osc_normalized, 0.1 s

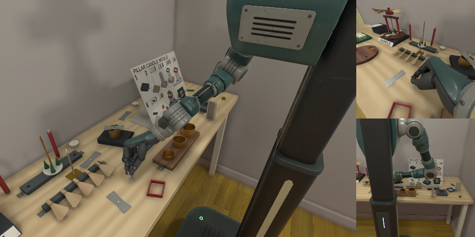R 313 162 47, -12 57 -81, 96 28 6, 0, tips 16 43 124, 16 53 126, 6 43 69, -10 41 61, -21 40 56. Base. Camera 0 478 530, 38 -75 -55, -87 -48 5

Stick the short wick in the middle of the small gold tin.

[-0.008, 0.010, -0.006, 0.080, 0.041, -0.021, 1.00, 0.000, 0.000, 0.000, 0.000, 0.000, 0.000, 0.000, 0.000, 0.000, 0.000, 0.000, 0.000, 0.000, 0.000, 0.000, 0.000, 0.000, 0.000]
